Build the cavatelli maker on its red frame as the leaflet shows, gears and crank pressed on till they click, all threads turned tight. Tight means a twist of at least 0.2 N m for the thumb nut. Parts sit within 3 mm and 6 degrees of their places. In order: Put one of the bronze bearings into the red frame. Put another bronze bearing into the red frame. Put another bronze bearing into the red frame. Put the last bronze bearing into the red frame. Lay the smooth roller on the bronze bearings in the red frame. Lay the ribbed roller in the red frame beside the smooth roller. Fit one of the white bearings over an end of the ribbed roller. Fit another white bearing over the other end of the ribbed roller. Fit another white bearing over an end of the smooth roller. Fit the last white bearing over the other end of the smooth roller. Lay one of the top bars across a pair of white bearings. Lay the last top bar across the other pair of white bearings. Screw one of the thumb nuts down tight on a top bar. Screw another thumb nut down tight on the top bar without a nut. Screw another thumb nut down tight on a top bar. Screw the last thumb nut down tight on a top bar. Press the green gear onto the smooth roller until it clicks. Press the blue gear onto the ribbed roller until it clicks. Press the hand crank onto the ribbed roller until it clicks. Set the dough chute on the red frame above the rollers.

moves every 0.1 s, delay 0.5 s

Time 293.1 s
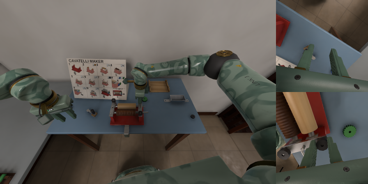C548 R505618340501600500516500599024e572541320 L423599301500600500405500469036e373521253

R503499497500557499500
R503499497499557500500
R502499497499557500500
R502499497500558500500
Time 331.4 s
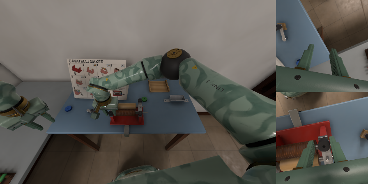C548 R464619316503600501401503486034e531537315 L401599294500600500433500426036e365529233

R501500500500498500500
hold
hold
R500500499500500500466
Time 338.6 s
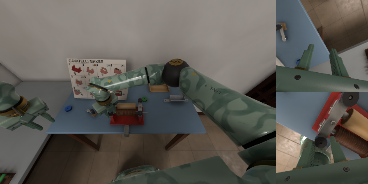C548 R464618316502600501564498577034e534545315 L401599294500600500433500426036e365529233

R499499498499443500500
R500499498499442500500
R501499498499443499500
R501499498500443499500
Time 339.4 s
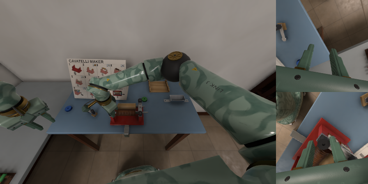C548 R464619316502600501417501556034e532539315 L401599294500600500433500426036e365529233

R500499500500447500500
R500499500500466500500
R500500499500487499500
hold
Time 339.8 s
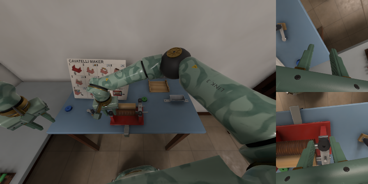C548 R464619316502600501403503476034e530536315 L401599294500600500433500426036e365529233

R500500500500500500500
R500499500
R501499500500500500466
hold
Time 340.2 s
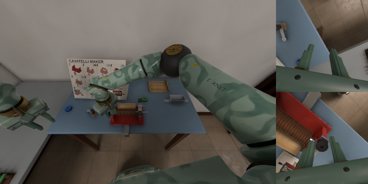C548 R464618316502600501442502419034e530534314 L401599294500600500433500426036e365529233

hold
hold
R500500499500504500500
R500500499500522500500
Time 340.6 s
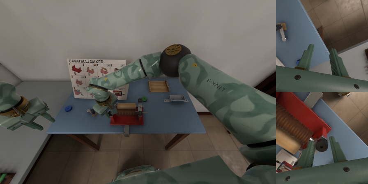C548 R464619316502600501444502417034e529534314 L401599294500600500433500426036e365529233

R500500499500542501500e503507502
R500500499500553501500
R501500500500554501500
R501500500500554501500
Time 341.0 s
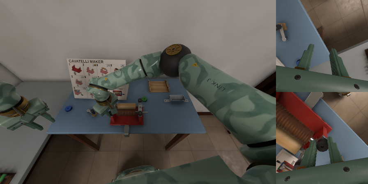C548 R464619316503600502443503418025e530533314 L401599294500600500433500426036e365529233

R502500500501554500500
R503499500501555500500
R504499500500554500500
R505499500500554500500e505509502
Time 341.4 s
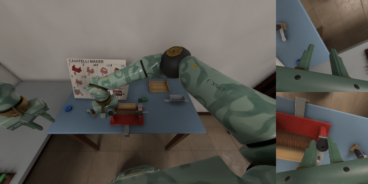C548 R464618316502600501406503465025e530535314 L401599294500600500433500425036e365529233

R506499500501555500500e505510502
R506499499501555500500
R507499499500555499500
R507499498500555499500
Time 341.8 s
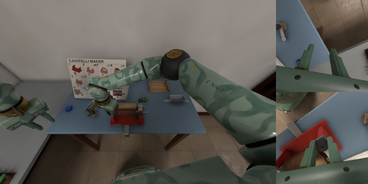C548 R463618316502600501409501542024e531537315 L401599294500600500433500425036e366529233

R508499497500555499500
R508499497500555499500
R508500496500555499500
R508500495499555499500e504512500
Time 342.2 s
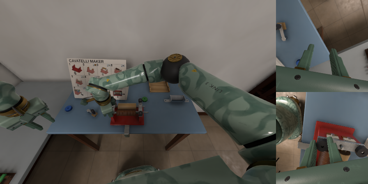C548 R463618316501600501466499594024e533541315 L401599294500600500433500426036e366529232

R508500494499555499500e504513500
R507500494499554499500e503512499
R507500494498554499500e503512499
R506500493498554500500e503513499
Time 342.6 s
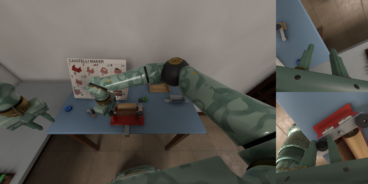C548 R463618317501600502544498590024e534544315 L401599294500600500433500426036e366529232

R506500493499555500500e503514498
R505500493499555500500
R504500493499554500500
R504500493499554501500
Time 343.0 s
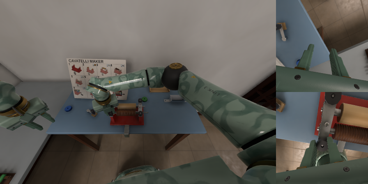C548 R463618317501600503595498531024e535549315 L401599294500600500433500426036e366529232

R503500494499554501500
R503500494499554501500e503510499
R502500495500553501500e502508499
R502500496500553501500
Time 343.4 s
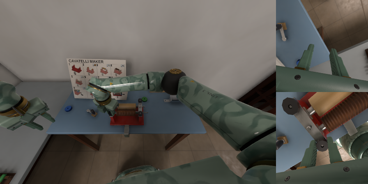C548 R464618317502600503588499453024e535554314 L401600294500600500433500426036e366529232

R502500496501553501500
R502500497501550501500
R502500498501545501500e499526488
R502500499501530500500
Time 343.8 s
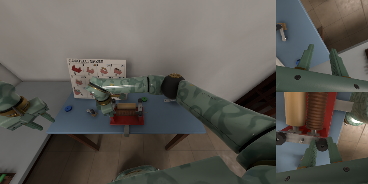C548 R464618317503600501528501404024e535558313 L401599294500600500433500425036e366529232

hold
R502500500500502500500
hold
R501500500
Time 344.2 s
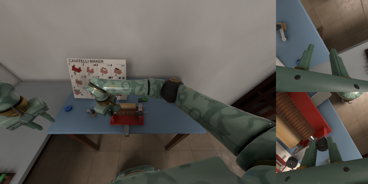C548 R464618316502600501456502410024e536563312 L401599294500600500433500425036e366529232

hold
hold
hold
hold
R500500500500500500500
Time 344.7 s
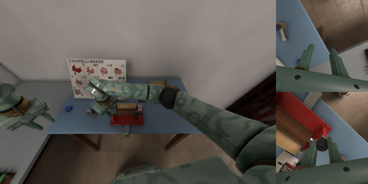C548 R463618316502600501440502420024e535569309 L401599294500600500433500426036e365529233

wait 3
R501500500500476500510
R502500500499453500500e504483509
R502499500499443500500
R501498500499443500500e501474511
R500499499499443499500
R500499500499447499500
R500499499499467500500
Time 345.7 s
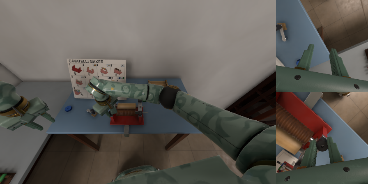C548 R464618316502600501450502414034e535568309 L401599294500600500433500426036e365529233

R500499499500488501500
hold
hold
R500499499500500500466
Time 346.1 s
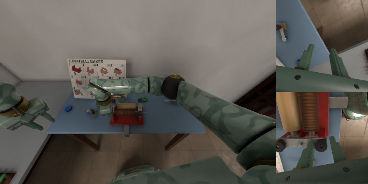C548 R464618316503600501531500405034e535559313 L401599294500600500433500425036e365529233

hold
hold
hold
R502499496499503499500
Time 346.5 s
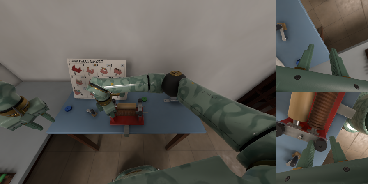C548 R464618316502600501558499418034e536556314 L401599294500600500433500426036e365529233

R502499496499515499500
R502499496500528500500
R502500496500535500500
R502500496500536500500
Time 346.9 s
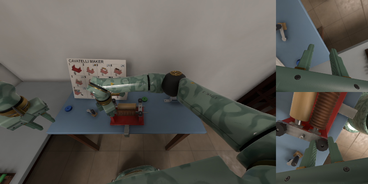C548 R464618317502600501558500418026e536556314 L401599294500600500433500426036e366529232

R502500497500537500500
R502500497501537500500
R502500498501537500500
R502500498501537500500
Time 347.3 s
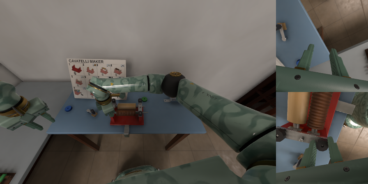C548 R464618317502600501540500408026e536557313 L401599294500600500433500426036e366529233

R502500499501536500500e500519492
R502500500501530500500
R503500500501518500500
hold
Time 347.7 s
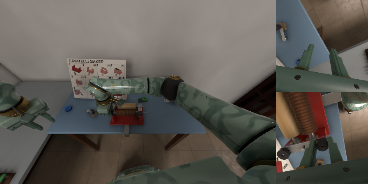C548 R464618317503600501489501401026e536561312 L401599294500600500433500426036e366529233

hold
hold
R501499500500500500500
hold
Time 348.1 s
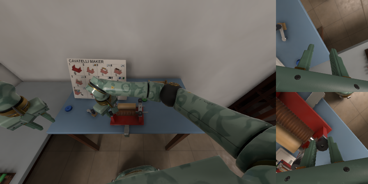C548 R464618316503600500444502417026e535568309 L401599294500600500433500426036e366529233

hold
hold
R500500500500500500500
hold
hold
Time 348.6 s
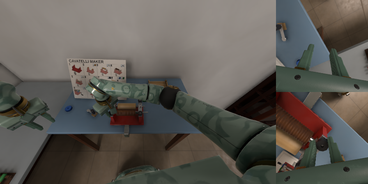C548 R463618316502600500440502420026e535569309 L401599294500600500433500426036e365529233

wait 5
R501500500500479500510
R502499500499455499508e503482509
R502499500499444499500
R501499500499444500500e502475510
R500499500499444500500
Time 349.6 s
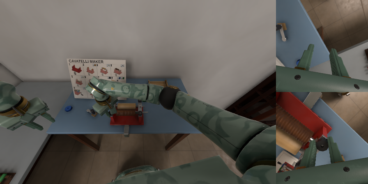C548 R463618316502600500440502420026e534569309 L401599294500600500433500426036e365529233

R500498500499447500500
R500499499499467500500
R500500500500488500500
hold
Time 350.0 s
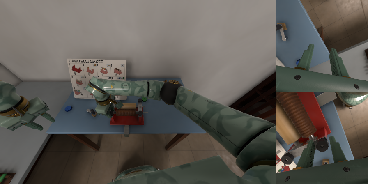C548 R464618316503600501489501401034e535564311 L401599294500600500433500426036e365529233

hold
R500499499500501500466
hold
R502499496499500500500
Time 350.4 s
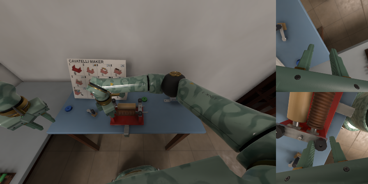C548 R464619317503600501555499417034e535557314 L401600294500600500433500426036e365529233

hold
R502499497499502500500
R502499497499514500500
R502499497500528500500
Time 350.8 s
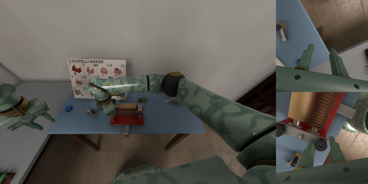C548 R464619317502600501557500418024e535557314 L401600294500600500433500426036e365529233

R502499497500535500500
R502499497500536500500
R502499498500536500500
R502499498500536500500
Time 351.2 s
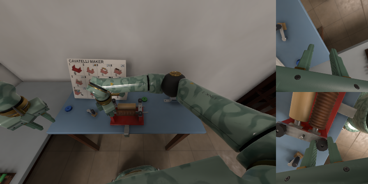C548 R464619317502600501554500416024e535557313 L401600294500600500433500426036e366529233

R502499498501537500500
R502499499501537500500
R502499499501537500500e500518493
R502499500501530500500
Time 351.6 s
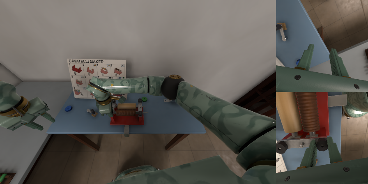C548 R464619317503600501508500400024e536560313 L401600294500600500433500426036e366529233

R502499501501517500500
hold
hold
hold
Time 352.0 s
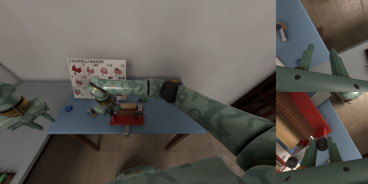C548 R464619316503600500457501410024e535563311 L401600294500600500433500426036e366529233

R501500500500500500500
hold
hold
hold
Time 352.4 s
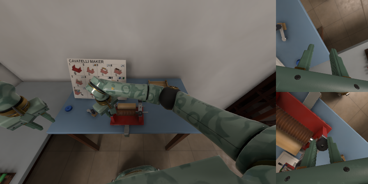C548 R464618316503600500439501421024e535570308 L401599294500600500433500425036e366529233

R500500500
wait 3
R502499501500477500510
R502499501499454500500e504482510
R502499501499444500500e503474512
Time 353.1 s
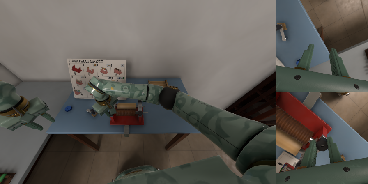C548 R463618316503600500439502421024e534570308 L401599294500600500433500426036e365529233

R501499500499443500500
R500499499499444500500
R500499499499447500500
R500499500499466500500
hold
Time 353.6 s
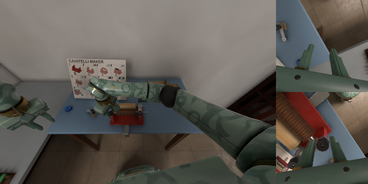C548 R464618317503600500467501406034e535566310 L401599294500600500433500426036e365529233

R500500500500498500500
hold
hold
R501499499500501500466
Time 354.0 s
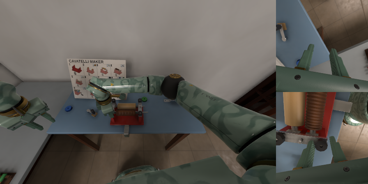C548 R464619317503600500546499411034e535558313 L401600294500600500433500426036e365529233

hold
hold
hold
R501499497500502500500
R501499497500514500500
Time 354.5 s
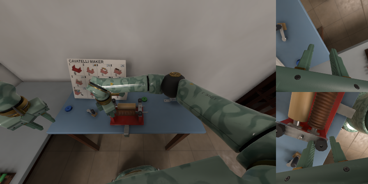C548 R464619317503600500556498417034e535557313 L401600294500600500433500426036e365529233

R501499497500528500500
R501499497500535500500
R501499498501536500500
R501499498501536500500
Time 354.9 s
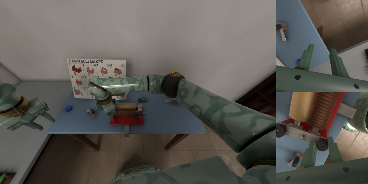C548 R464619317503600500556499417026e535557313 L401600294500600500433500425036e365529233

R501499499501536500500
R501499499501536500500
R501500500501536500500
R501500500502536500500e499515494
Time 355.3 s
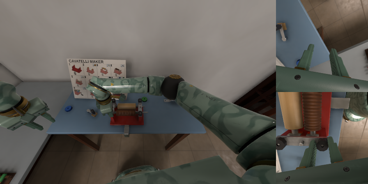C548 R464618317503600500520499402026e535560313 L401600294500600500433500426036e365529233

R502500502501530499500
R502500502501516499500
hold
R502500503501501500500
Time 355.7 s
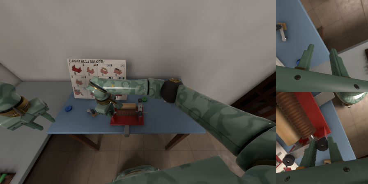C548 R464618317503600499468500405026e535563312 L401600294500600500433500426036e365529233

hold
hold
R501500500500500500500
hold
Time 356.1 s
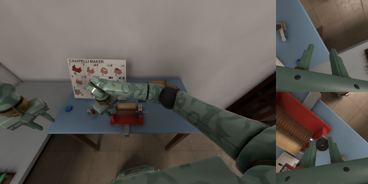C548 R464618316503600499438501421026e535569309 L401599294500600500433500425036e366529233

hold
hold
R500499500500500500500
hold
hold
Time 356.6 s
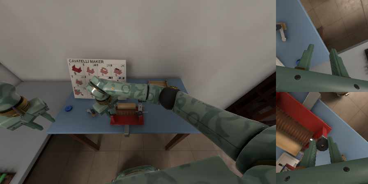C548 R464618316503600499438501422026e534570309 L401599294500600500433500425036e365529233

hold
R501499500500496500510
R501499501500476500508
R502500502500455500500e503482509
R501500502499444500500e503475512
R501499500499443500500
R500499500498444500500
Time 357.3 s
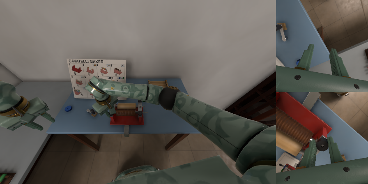C548 R463618316503600499437501422026e534570308 L401599294500600500433500426036e365529233

R500499500498447500500
R500499499499466501500
hold
R501499500500498500500
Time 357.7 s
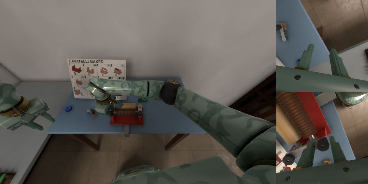C548 R464618317503600500487500401034e535563311 L401599294500600500433500426036e365529233

R500499500
hold
R500500499500501500466
hold
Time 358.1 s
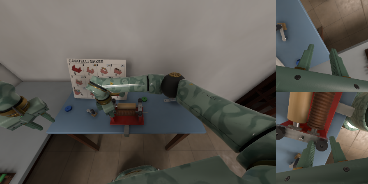C548 R464618317503600499552498414034e535557313 L401599294500600500433500425036e365529233

hold
hold
R501500498500502500500
R501500498500514500500
